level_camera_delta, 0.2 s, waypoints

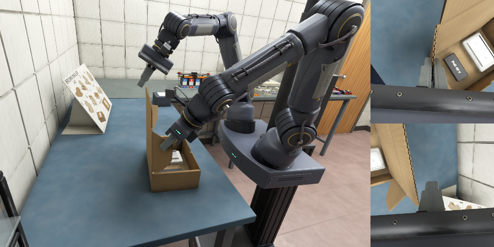R -136 186 702, -49 87 -12, -84 -50 -21, 0. L -26 317 517, -51 83 23, 38 -2 93, 2. Base. Camera 516, 4 42 91, 99 -10 0

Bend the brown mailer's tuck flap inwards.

R515513441500500500501 L499502500500500500498 B500500500
